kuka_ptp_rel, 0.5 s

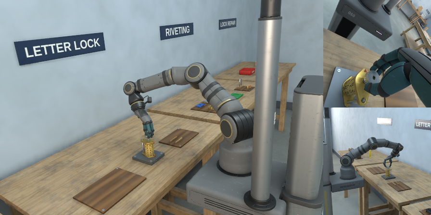R joints 32 52 48 70 -13 100 -137, 460 6 118, 0 0 -100, -87 49 0, 23, tips 12 20 104, 21 56 105, 6 57 105. Torso joints 567. Base. Camera -214 835 595, 55 -77 -32, -83 -56 -7

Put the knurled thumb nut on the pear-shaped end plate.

PTP_REL {A1 3.18, A2 -1.13, A3 -0.81, A4 3.88, A5 4.34, A6 -6.56, A7 6.66}
GRIP(8.2)
